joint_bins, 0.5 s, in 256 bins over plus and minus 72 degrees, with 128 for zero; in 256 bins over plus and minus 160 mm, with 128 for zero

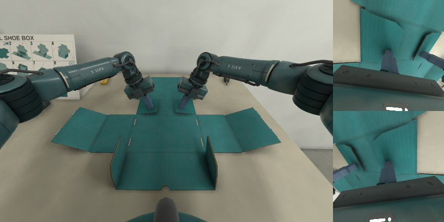R joints 97 19 -105 59 -59 69 -146, 595 -68 24, 1 38 -92, -1 -92 -38, 0. L joints 92 20 -94 59 -69 75 -145, 595 71 26, 0 -38 -93, -1 -93 38, 0. Torso joints 244. Base. Head 0 39. Camera 113 0 383, 78 0 -63, 0 -100 0

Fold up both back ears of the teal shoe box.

128 128 128 128 128 128 128 0 136 134 131 130 130 139 127 0 128 128 128 128 128 128
